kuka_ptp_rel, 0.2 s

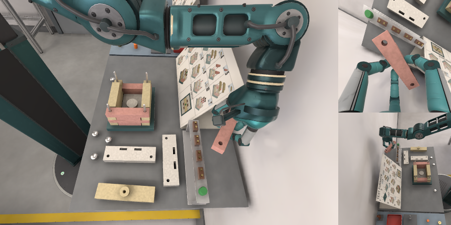R joints -30 55 40 -40 -92 -96, 609 225 228, 1 0 -100, -54 84 0, 27, tips 0 -16 151, 29 17 153, -14 8 150. Torso joints 778. Base. Camera 564 -36 605, -26 47 -85, 83 56 5

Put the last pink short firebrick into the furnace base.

PTP_REL {A1 1.44, A2 0.15, A3 -0.38, A4 0.69, A5 -9.45, A6 11.59}
GRIP(12.0)
